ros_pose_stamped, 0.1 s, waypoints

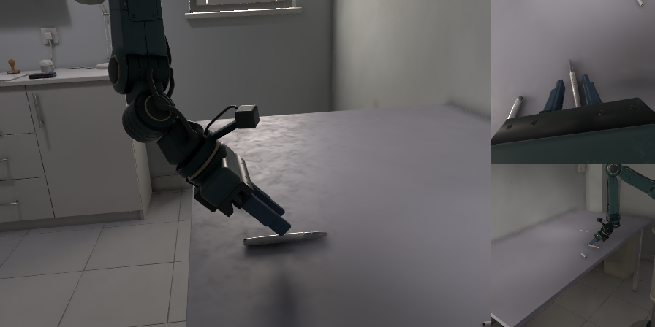R 391 -209 39, 50 -50 -71, -70 -71 0, 34. Camera -33 -518 311, 72 61 -34, 63 -77 -5
pose: {position: {x: 0.3908, y: -0.2089, z: 0.0390}, orientation: {x: 0.854, y: -0.353, z: 0.354, w: 0.144}}
gripper: {position: 0.0340}

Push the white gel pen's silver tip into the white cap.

pose: {position: {x: 0.3949, y: -0.2106, z: 0.0170}, orientation: {x: 0.856, y: -0.349, z: 0.354, w: 0.143}}
